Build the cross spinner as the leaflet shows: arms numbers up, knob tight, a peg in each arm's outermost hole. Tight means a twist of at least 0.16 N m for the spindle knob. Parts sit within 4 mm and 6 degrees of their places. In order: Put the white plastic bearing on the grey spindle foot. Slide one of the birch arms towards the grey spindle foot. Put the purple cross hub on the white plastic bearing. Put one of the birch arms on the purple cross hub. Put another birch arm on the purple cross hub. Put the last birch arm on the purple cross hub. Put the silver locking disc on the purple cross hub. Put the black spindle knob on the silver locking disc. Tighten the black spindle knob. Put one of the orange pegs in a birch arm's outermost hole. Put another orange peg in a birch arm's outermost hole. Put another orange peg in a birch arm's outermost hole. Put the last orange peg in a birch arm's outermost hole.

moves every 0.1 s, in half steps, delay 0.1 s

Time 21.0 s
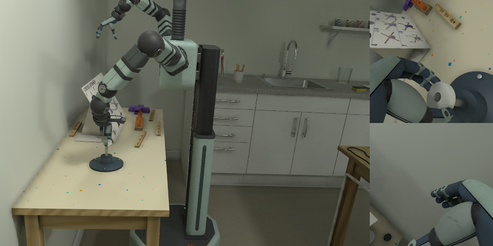C518 R388541736501600500400501493080t513490603i518589604m503590605r489590602e465506773 L426630571499600501508501400034t513487604i520440605m505440605r491465548e470527542

Lr500500499
Li499505500
L500500500
L502500500t501491498i499505499
L504500500t501492499i500504499m500505499
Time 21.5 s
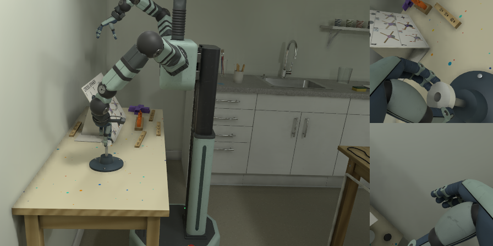C518 R388541736501600500400501493080t513490603i518589604m503590605r489590602e465506773 L426630571499600501508501400034t512486605i520439606m505440605r491464547e470528542

Lt500494499i500503499m500504499r500500501
L504500500502500500500
L504500502r500501502
Lt500492499
L500498504t501490499m500505499
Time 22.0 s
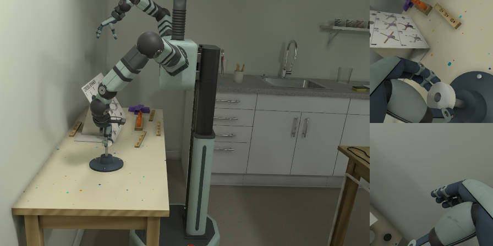C518 R388541736501600500400501493080t513490603i518589604m503590605r489590602e465506773 L426630571499600502508502400034t512487604i520440605m505440605r491464548e470528542

L500500502r500499499
Lt501489499i499504500
L500500500t500490499i499503500
Lr500500499
L502500502t500492499m500504498
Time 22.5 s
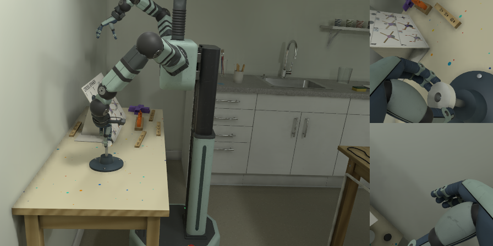C518 R388541736501600500400501493080t513490603i518589604m503590605r489590602e465506773 L426631571499600502508502400034t513487605i520440606m505440605r491464548e469528542

L504500502t500493499i500502499r500501500
Lt500494500m500503499r500501502
hold
Lt500490499i499503500m500504499
Lt500488499r500499500
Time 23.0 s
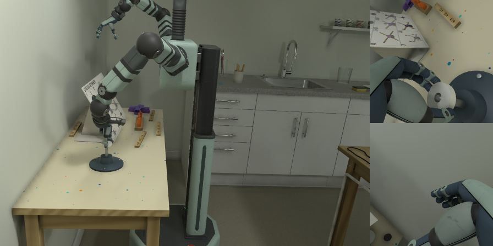C518 R388541736501600500400501493080t513490603i518589604m503590605r489590602e465506773 L426631571499600502508502400035t513488605i520440605m505440605r491465549e469529542

Lt500489498r500499499
Lt500490498r500499498
L504498502t500492499m500503499r500500499
Lt500494499i500502499r500501500
Lr500501501
